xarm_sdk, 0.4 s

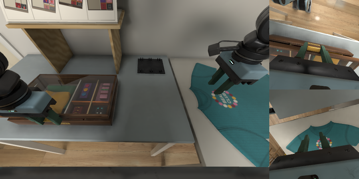R 456 -296 114, 1 1 -100, 100 -1 1, 36. L 341 272 80, -5 0 -100, 1 100 0, 44. Base. Head 0 52. Camera 223 0 390, 62 0 -78, 0 -100 0
right.set_servo_cartesian([456.1, -295.5, 114.5, 179.7, -0.4, 89.3])
right.set_gripper_position(275)
left.set_servo_cartesian([341.2, 272.4, 80.5, 179.9, -3.0, 179.2])
left.set_gripper_position(340)
base.move(0.0, 0.0, 0.0)
head.move(0.0, 51.5)

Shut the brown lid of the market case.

right.set_servo_cartesian([456.2, -295.4, 114.3, 179.7, -0.4, 89.3])
left.set_servo_cartesian([339.8, 272.4, 60.1, 179.7, -4.0, 179.2])
left.set_gripper_position(232)
base.move(0.0, 0.2, 0.0)
